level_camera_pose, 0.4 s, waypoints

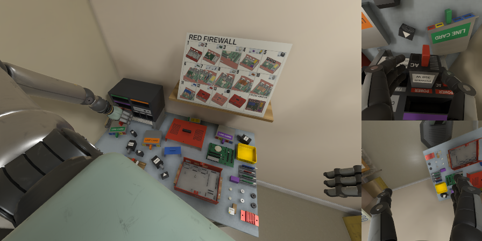R 410 324 44, 0 100 0, -83 0 56, 126, tips 0 -75 145, 23 74 147, 0 74 147, -23 74 147. L -372 651 567, 14 91 39, -95 1 32, 71, tips 0 46 145, 23 -43 147, 0 -43 147, -23 -43 147. Base. Camera 1653, 0 77 64, 100 0 0
R603581261500600500417500556126t500500500i500500500m500500500r500500500 L407663392514591539405501532071t500500500i500500500m500500500r500500500 B500500500

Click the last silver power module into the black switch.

R602581261500600500417500556126 L404663376514591539405501532070t500499500
